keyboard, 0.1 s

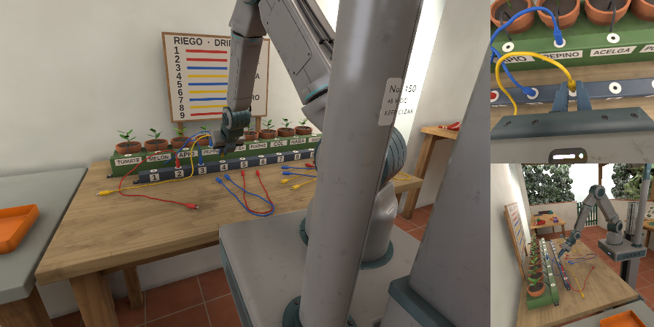R -85 288 860, -27 71 65, 92 -1 39, 12. Base. Camera 367, 0 36 93, 100 -1 0

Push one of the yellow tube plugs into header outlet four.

> x12
